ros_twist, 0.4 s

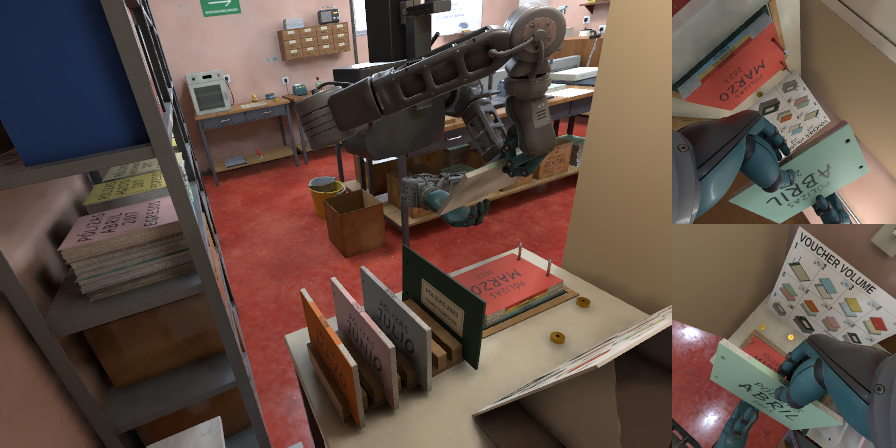R 524 -186 327, -64 14 -75, 76 -3 -65, 4, tips 15 38 124, 24 57 125, 6 57 125, -10 42 56. L 448 -166 228, 74 -14 66, -67 3 75, 22, tips 15 -29 124, 21 -66 125, 4 -66 125, -12 -67 122. Base. Camera 918 -785 569, -78 43 -45, 54 83 -12

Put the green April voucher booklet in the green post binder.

right_twist: {linear: {x: 0.000, y: 0.000, z: 0.000}, angular: {x: 0.00, y: 0.00, z: 0.00}}
right_gripper: {position: 0.000}
right_thumb: {thumb_x: 0.000, thumb_y: 0.000, thumb_z: 0.000}
right_index: {index_x: 0.000, index_y: 0.000, index_z: 0.000}
right_middle: {middle_x: 0.000, middle_y: 0.000, middle_z: 0.000}
right_ring: {ring_x: 0.000, ring_y: 0.000, ring_z: 0.000}
left_twist: {linear: {x: 0.008, y: 0.000, z: 0.001}, angular: {x: 0.00, y: 0.00, z: 0.00}}
left_gripper: {position: 0.016}
left_thumb: {thumb_x: 0.000, thumb_y: -0.010, thumb_z: 0.000}
left_index: {index_x: 0.000, index_y: 0.008, index_z: 0.000}
left_middle: {middle_x: 0.000, middle_y: 0.010, middle_z: 0.000}
left_ring: {ring_x: 0.000, ring_y: 0.015, ring_z: 0.000}
cmd_vel: {linear: {x: 0.000, y: 0.000}, angular: {z: 0.000}}
